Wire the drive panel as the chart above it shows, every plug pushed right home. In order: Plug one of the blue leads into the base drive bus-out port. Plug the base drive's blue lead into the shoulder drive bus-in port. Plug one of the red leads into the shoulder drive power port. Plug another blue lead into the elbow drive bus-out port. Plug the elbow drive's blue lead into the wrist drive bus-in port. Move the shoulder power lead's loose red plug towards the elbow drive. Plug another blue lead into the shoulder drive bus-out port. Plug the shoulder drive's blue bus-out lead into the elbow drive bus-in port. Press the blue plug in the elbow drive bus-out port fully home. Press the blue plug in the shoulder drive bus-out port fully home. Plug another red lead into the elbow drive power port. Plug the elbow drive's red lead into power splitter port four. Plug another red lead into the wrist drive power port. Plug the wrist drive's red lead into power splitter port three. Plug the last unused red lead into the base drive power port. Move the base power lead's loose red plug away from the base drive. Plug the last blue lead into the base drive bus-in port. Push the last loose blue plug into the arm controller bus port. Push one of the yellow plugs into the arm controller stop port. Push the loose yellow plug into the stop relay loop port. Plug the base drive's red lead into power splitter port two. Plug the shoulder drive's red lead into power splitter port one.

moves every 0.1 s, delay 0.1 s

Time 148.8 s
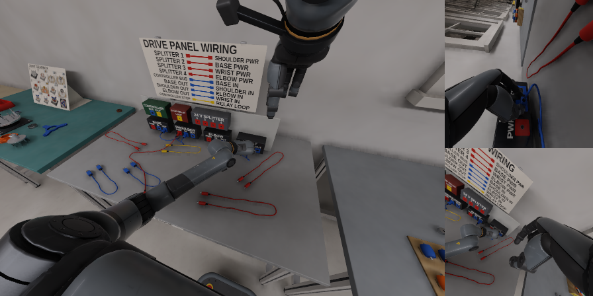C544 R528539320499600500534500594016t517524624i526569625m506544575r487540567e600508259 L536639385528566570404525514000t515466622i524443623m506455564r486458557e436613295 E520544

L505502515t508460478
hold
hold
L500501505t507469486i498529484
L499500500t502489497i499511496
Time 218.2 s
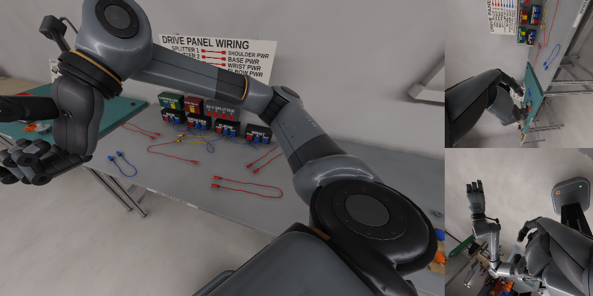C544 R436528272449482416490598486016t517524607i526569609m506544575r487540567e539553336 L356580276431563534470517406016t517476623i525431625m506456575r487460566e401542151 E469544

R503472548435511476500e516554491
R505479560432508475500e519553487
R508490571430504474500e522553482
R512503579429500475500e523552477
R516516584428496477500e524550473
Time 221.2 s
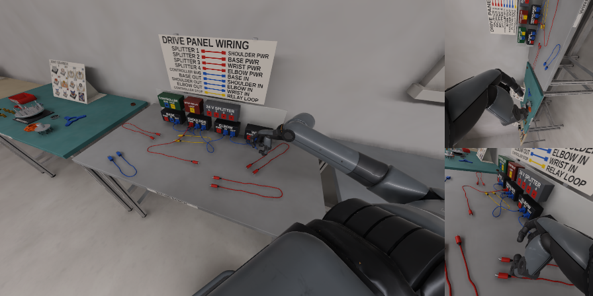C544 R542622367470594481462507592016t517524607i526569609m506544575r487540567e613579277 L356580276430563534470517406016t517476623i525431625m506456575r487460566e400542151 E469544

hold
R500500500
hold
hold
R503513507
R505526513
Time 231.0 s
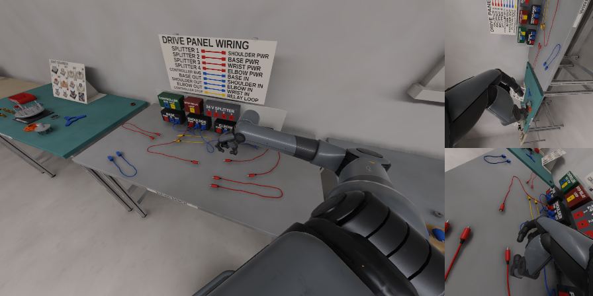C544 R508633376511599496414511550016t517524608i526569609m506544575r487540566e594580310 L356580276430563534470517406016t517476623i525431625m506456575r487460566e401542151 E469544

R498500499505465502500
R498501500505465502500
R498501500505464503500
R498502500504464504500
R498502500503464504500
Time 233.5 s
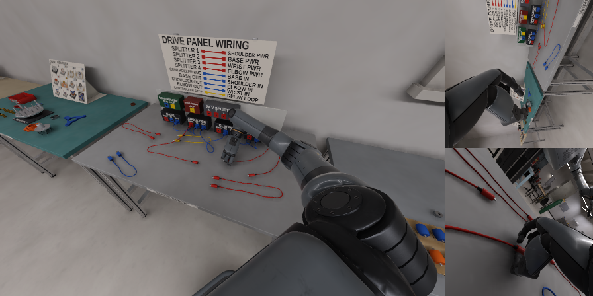C544 R510650376474597497468488406010t517527607i526565609m506543575r487540567e562587325 L356580276430563534470517406016t517476623i525431625m506456575r487460566e401542151 E469544

Rt500499500m500500501r500500501
R500500500t500498501
Rt500501500i500498500
R500501500m500500499r500500499
R500502500t501504499i500496499m500500497r500500497
R500502500t501505498i500496498
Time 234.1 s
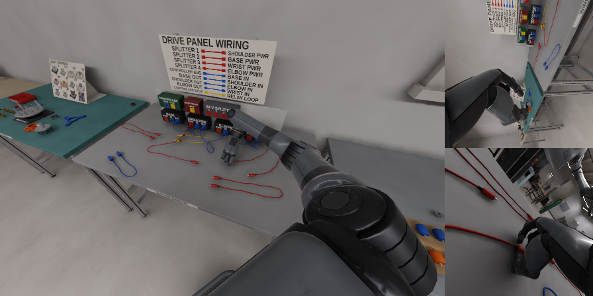C544 R510651376474597497468488406009t517528607i526564609m506544575r487540567e561587325 L356580276430563534470517406016t517476623i525431625m506456575r487460566e401542151 E469544

Ri500496498m500500497r500500497
Rt501503499m500500497r500500497
Rt500502500i500498500m500500497r500500497
Rt500500501i500500501m500500497r500500497
Rt500501501i500499501m500500497r500500497
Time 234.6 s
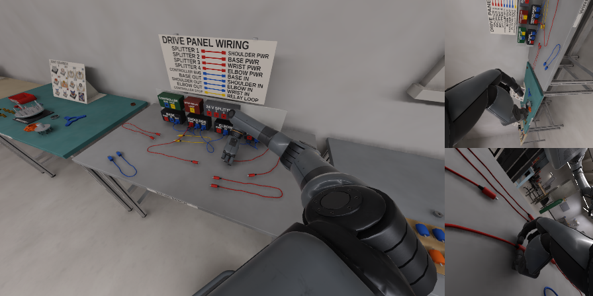C544 R510651376474597497468488406002t518533605i525560607m506544570r487540562e561587325 L356580276430563534470517406016t517476623i525431625m506456575r487460566e401542151 E469544

Ri500498500m500500497r500501498
Rt500502500i500497499m500500497r500501498
Rt500503500
Rt500503499i500497499m500501498r500501498
Rt501504499
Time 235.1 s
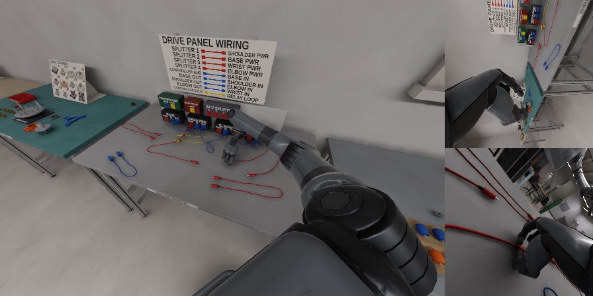C544 R510651376474597497468488406001t518534606i525559608m506544565r487541558e561587325 L356580276430563534470517406016t517476623i525431625m506456575r487460566e401542151 E469544

R500499500i500496499m500501499r500501499
R499496500t501505499i500495498
R498489500500502500500
R495483500500506500500
R485487501500511500500i500495498
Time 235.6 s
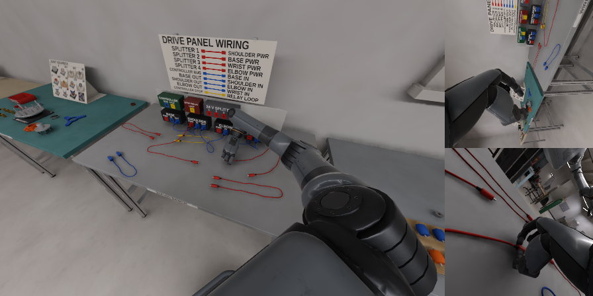C544 R509649376474597497467488406001t518535607i525559608m506545564r486542557e562587325 L356580276430563534470517406016t517476623i525431625m506456575r487460566e401542150 E469544

R475496502500514501500
R477509503500514501500e498504499
R485517503500512500500
R489515504500507500500
R490509504
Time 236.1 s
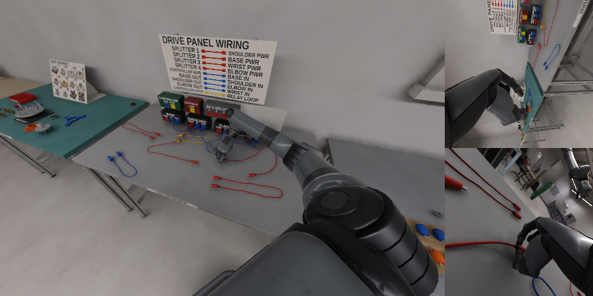C544 R500649378474597503447488416001t517535607i525559608m506545564r486542557e563588324 L356580276430563534470517406016t517476623i525431625m506456575r487460566e401542151 E469544

R493503502
hold
hold
hold
R501503500505500511500
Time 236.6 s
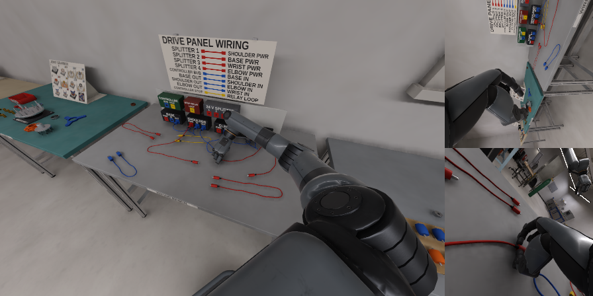C544 R497651379474597503445488417001t517535606i525558608m506545564r486542557e560589325 L356580276430563534470517406016t517476623i525431625m506456575r487460566e401542151 E469544

R501503499510500522500
R503503499512499526500
R503504499512499527500t501504499i500496498
R502504500512499527500t500501500i500499500
R500504500511499525500t500500499i500500501
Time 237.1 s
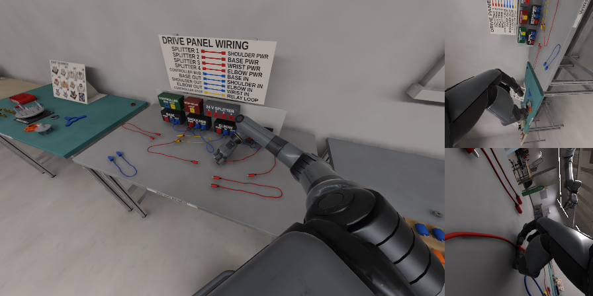C544 R496650379443580518451484415001t517535607i525559608m506545564r486542557e570595317 L356580276430563534470518406016t517476623i525431625m506456575r487460566e400542151 E469544

R499504500507499516500t500499500i500501501
R500504500t501501500m500499511r500498510
Rt501504500i500499500m500499510r500498509
Rt502506498i500496499m500500504r500500503
Rt501505498m500500497r500500497
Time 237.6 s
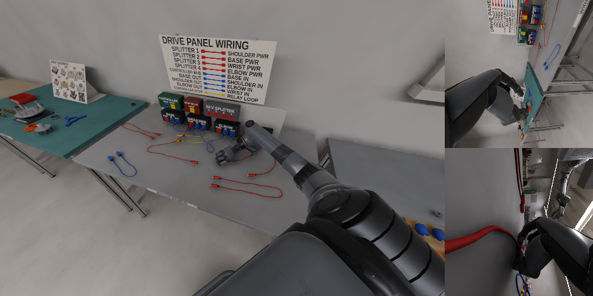C544 R496650380426562525456482412001t517534607i525559607m506544572r487540564e572600313 L356580276430563534470517406016t517476623i525431625m506456575r487460566e400542151 E469544

Rr500500497
Rm500500497r500500497
Rm500500497r500500497
hold
Rm500500497r500501498
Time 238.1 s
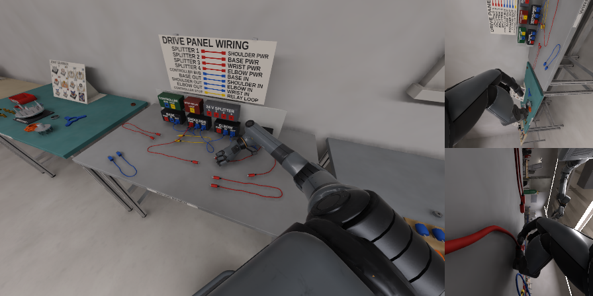C544 R496650380426562525456482412001t517534607i525559607m506544568r487541560e572600313 L356580276430563534470517406016t517476623i525431625m506456575r487460566e400542151 E469544

Rt502506498i500495499
R500500500t502511496i499491496m500501498
R500495500t503514494i499488494r500501499
R499484501501502500500t503514493i499487493
R499473503501507500500t504514493i499486492m500500499r500501499e519493495
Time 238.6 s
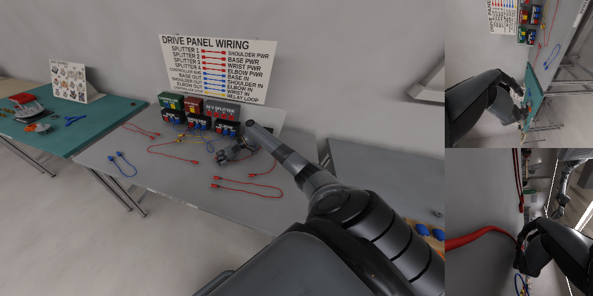C544 R496648379426562525455482412000t516535607i525559609m506545565r487542557e573599312 L356580276430563534470517406016t517476623i525431625m506456575r487460566e401542150 E469544

R497469509503518498500t504514493
R495473515504529496500
R492481519504535495500
R491489522504536495500
R492494520503531495500
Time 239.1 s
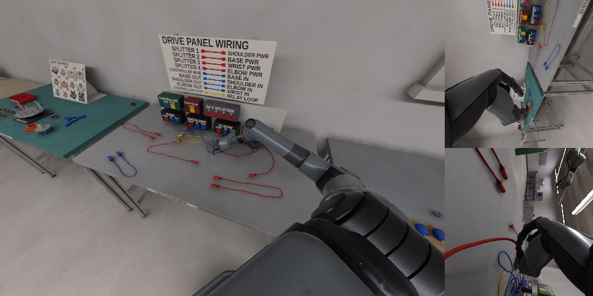C544 R494636388450565557420491440000t516535607i525559609m506545564r486543557e585596306 L356580276430563534470517406016t517476623i525431625m506456575r487460566e400542151 E469544

R493497516503526496500
R492499515503524497500
R492500516502524497500
R492500519501526496500
R493501523501529495500
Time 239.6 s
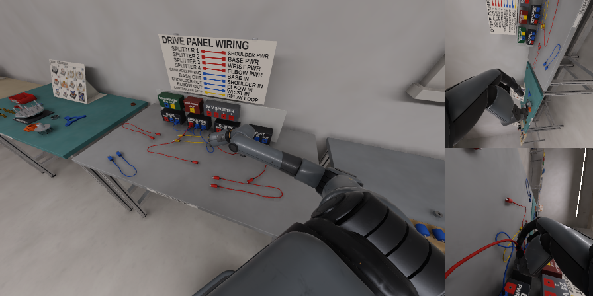C544 R492635398487566574401499484000t516535607i525559609m506545564r486543557e585597306 L356580276430563534470517406016t517476623i525431625m506456575r487460566e400542151 E469544

R493502527500533494500
R494505531499535493500
R496508535498533493500
R500511535498527495500
R503511528499516497500
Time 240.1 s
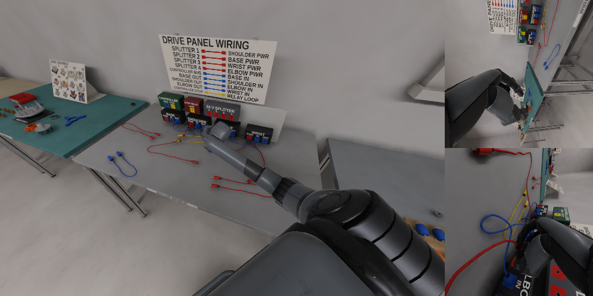C544 R491638414535567565409510539000t516535607i525559609m506545564r486543557e556611307 L356580276430563534470517406016t517476623i525431625m506456575r487460566e401542151 E469544

R505510520
R505506510
Ri499485490
hold
hold
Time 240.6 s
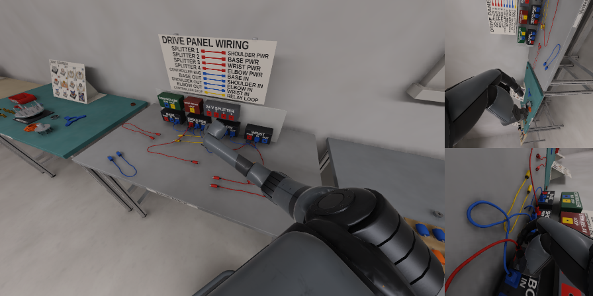C544 R493641421542567561413512548000t516535607i525559609m506545564r486543557e546609311 L356580276430563534470517406016t517476623i525431625m506456575r487460566e400542151 E469544

R503502501502500499500
R505503502
R504503502501500499500
hold
R500500500
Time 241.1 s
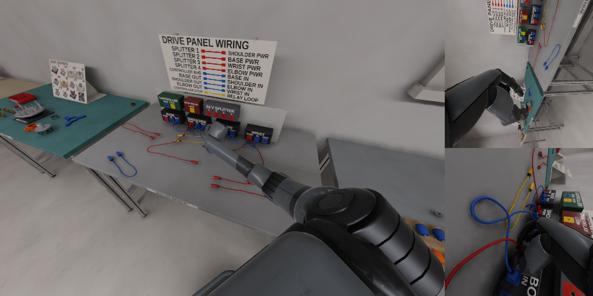C544 R495642422543565562413512548000t516535607i525559609m506545564r486543557e547609310 L356580276430563534470517406016t517476623i525431625m506456575r487460566e400542151 E469544

hold
hold
R501500501
R501499502
R502499505499500501500
R503499507
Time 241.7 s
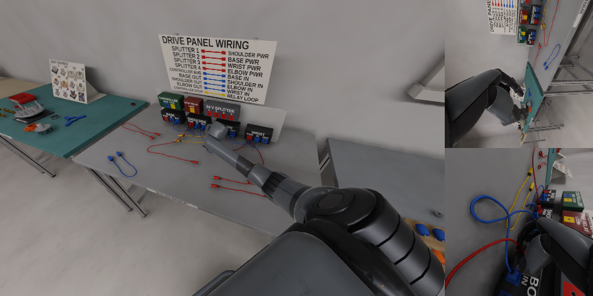C544 R495642422543565563413512548000t516535607i525559609m506545564r486543557e547609311 L356580276430563534470517406016t517476623i525431625m506456575r487460566e401542151 E469544

R502500506500500500500t505514494
hold
hold
hold
R502500504t505518491i499483488
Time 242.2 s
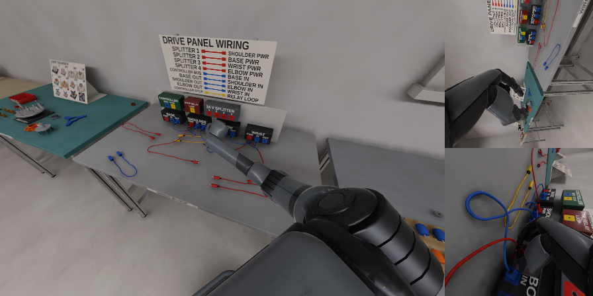C544 R495642424543566562413512548000t517535607i525559609m506545564r486543557e547608312 L356580276430563534470518406016t517476623i525431625m506456575r487460566e401542151 E469544

R503499505t506526483i498476480
R504499507t507529481i498474478
R505500509t507529480i498473477
R505500510
R505500510
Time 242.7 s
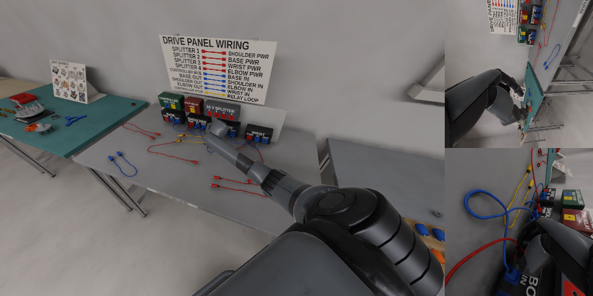C544 R496642425543566562413512548000t516535607i525559609m506545564r486543557e547607313 L356580276430563534470518406016t517476623i525431625m506456575r487460566e401542151 E469544

Rt507530480i498474479
hold
hold
hold
R502501502t503516491i499485491
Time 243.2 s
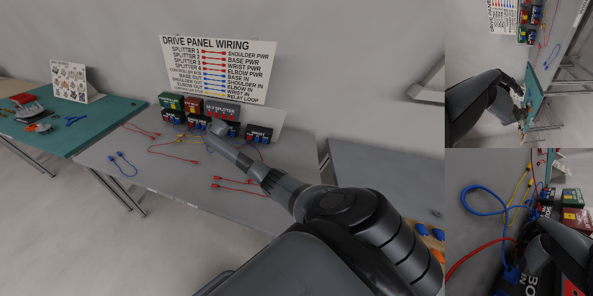C544 R496642426543566562413512548000t516535607i525559609m506545564r486543557e546607314 L356580276430563534470518406016t517476623i525431625m506456575r487460566e401542151 E469544

R500501499t500500499i500499500
R500501498t500499500i500501500
R500501498t500498500i500502500
R499499496t501497500i500502499
R496497492t501497500i500502499 L500500499
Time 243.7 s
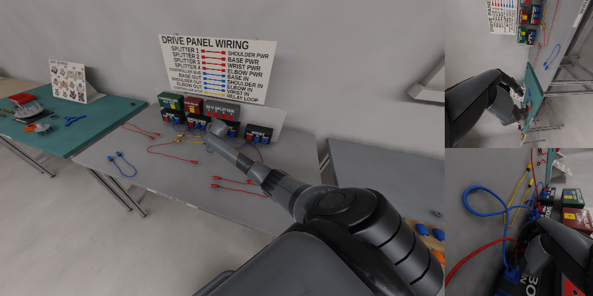C544 R496642424543565562413512548003t515534607i525561609m506545564r486543557e547607312 L356580276430563534470517406016t517476623i525431625m506456575r487460566e401542151 E469544

R495491489t500496500i500503500m500500501
R495487485499501500500t500497500m500499505r500498504
R493485476496504502500t501493500i501506500m500500506r500497506
R492487466492507505500t501494501m500500506r500498507
R498488458488511508500i500504500m500500506r500500505
